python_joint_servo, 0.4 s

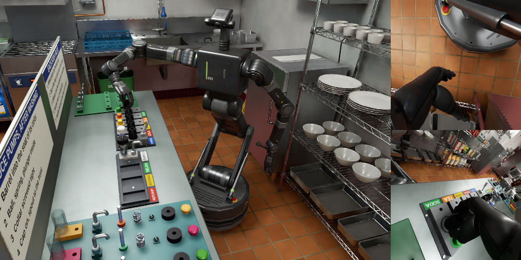R joints 113 75 -119 86 133 -73 -79, 419 -401 982, 0 0 -100, 17 98 0, 33, tips 13 23 124, 23 71 125, 5 71 125, -10 43 56, -22 42 51. L joints -34 29 -43 52 7 -14 43, -223 320 429, -73 0 -68, -68 0 73, 96, tips 15 12 123, 21 -106 124, 4 -106 125, -13 -107 122, -28 -104 102. Torso joints 306. Base. Camera 1556 710 1705, -75 -43 -50, -51 86 2
right.servo_j([1.976, 1.301, -2.076, 1.493, 2.323, -1.267, -1.379])
right.gripper.move(0.033)
right.move_thumb(0.013, 0.023, 0.124)
right.move_index(0.023, 0.071, 0.125)
right.move_middle(0.005, 0.071, 0.125)
right.move_ring(-0.010, 0.043, 0.056)
right.move_little(-0.022, 0.042, 0.051)
left.servo_j([-0.590, 0.509, -0.745, 0.906, 0.126, -0.245, 0.749])
left.gripper.move(0.096)
left.move_thumb(0.015, 0.012, 0.123)
left.move_index(0.021, -0.106, 0.124)
left.move_middle(0.004, -0.106, 0.125)
left.move_ring(-0.013, -0.107, 0.122)
left.move_little(-0.028, -0.104, 0.102)
torso.move(0.306)
base.move(0.000, 0.000, 0.000)

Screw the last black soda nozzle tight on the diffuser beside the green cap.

right.servo_j([1.987, 1.423, -2.082, 1.666, 2.142, -1.024, -0.970])
right.gripper.move(0.018)
right.move_thumb(0.016, 0.053, 0.114)
right.move_index(0.021, 0.055, 0.121)
right.move_middle(0.005, 0.056, 0.120)
right.move_little(-0.021, 0.041, 0.051)
left.servo_j([-0.591, 0.509, -0.745, 0.907, 0.126, -0.247, 0.749])
